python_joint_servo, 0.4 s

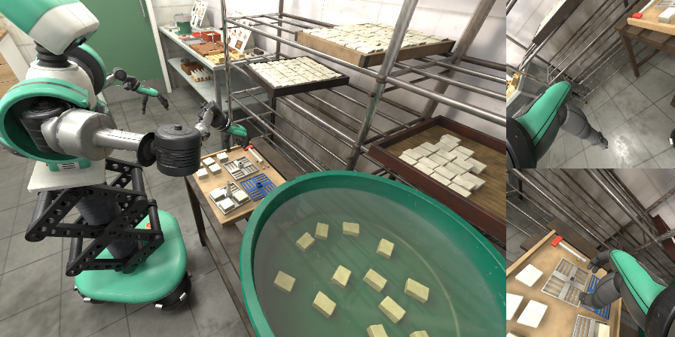R joints 97 41 -102 108 47 -63 75, 549 -82 813, -1 0 -100, 99 10 -1, 51, tips 15 14 124, 24 80 125, 7 80 125, -10 40 66, -22 39 60. L joints -35 19 51 144 56 -75 -11, 289 404 813, 0 0 -100, -100 0 0, 96, tips 15 12 123, 21 -106 124, 4 -106 125, -13 -107 122, -28 -104 102. Torso joints 194. Base. Camera 271 -834 1390, 32 68 -66, 91 -42 0
right.servo_j([1.692, 0.721, -1.779, 1.886, 0.815, -1.103, 1.303])
right.gripper.move(0.051)
right.move_thumb(0.015, 0.014, 0.124)
right.move_index(0.024, 0.080, 0.125)
right.move_middle(0.007, 0.080, 0.125)
right.move_ring(-0.010, 0.040, 0.066)
right.move_little(-0.022, 0.039, 0.060)
left.servo_j([-0.620, 0.329, 0.895, 2.506, 0.974, -1.306, -0.187])
left.gripper.move(0.096)
left.move_thumb(0.015, 0.012, 0.123)
left.move_index(0.021, -0.106, 0.124)
left.move_middle(0.004, -0.106, 0.125)
left.move_ring(-0.013, -0.107, 0.122)
left.move_little(-0.028, -0.104, 0.102)
torso.move(0.194)
base.move(0.000, 0.000, 0.000)

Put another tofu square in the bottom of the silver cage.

right.servo_j([1.634, 0.430, -1.775, 1.809, 0.731, -1.281, 1.550])
right.move_thumb(0.015, 0.013, 0.124)
right.move_index(0.024, 0.079, 0.125)
right.move_middle(0.007, 0.079, 0.125)
right.move_little(-0.021, 0.039, 0.060)
